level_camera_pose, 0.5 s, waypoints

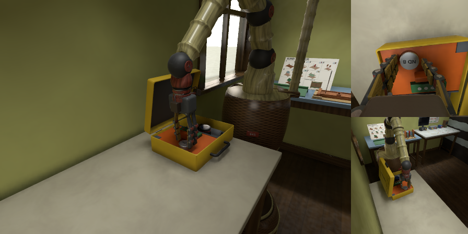R 30 355 641, 6 100 5, -72 1 69, 60. Base. Camera 454, -1 38 92, 100 2 0
R507589410506600505428501569060 B500500500

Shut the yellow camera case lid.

R511543427481596520427473563040
